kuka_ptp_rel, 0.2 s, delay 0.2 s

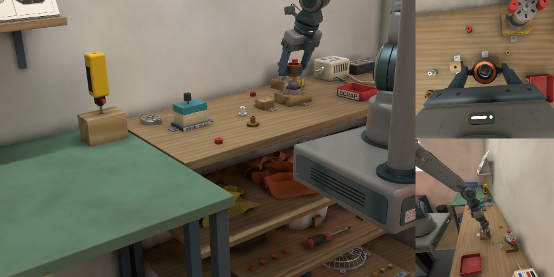R joints 63 22 63 127 -38 25 -158, 510 -47 910, 37 3 -93, 9 -100 0, 77. Torso joints 440. Camera -677 889 1252, 83 -44 -35, -48 -87 -4

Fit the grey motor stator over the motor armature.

PTP_REL {A1 -3.99, A2 0.84, A3 -4.66, A4 0.92, A5 -3.60, A6 -2.52, A7 3.31}
GRIP(67.0)
